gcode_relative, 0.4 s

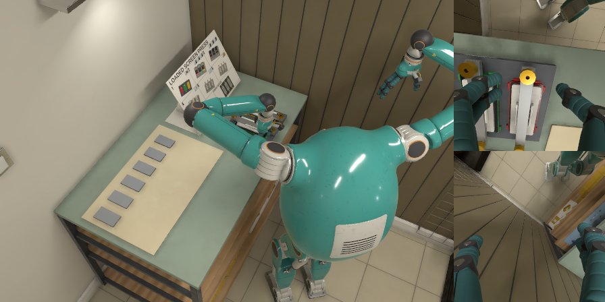R 267 -350 1153, 0 0 -100, 0 100 0, 126, tips 0 -75 146, 12 74 147, -12 74 147. L 362 148 882, 1 -1 -100, -79 61 -2, 75, tips 0 46 146, 12 -45 147, -12 -46 146. Base. Camera -711 571 2262, 60 -15 -79, -23 -97 0

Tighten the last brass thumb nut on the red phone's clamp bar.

T2 G91 G1 X10.4 Y-39.8 Z67.1 A0.0 B0.0 C0.0 S75.0
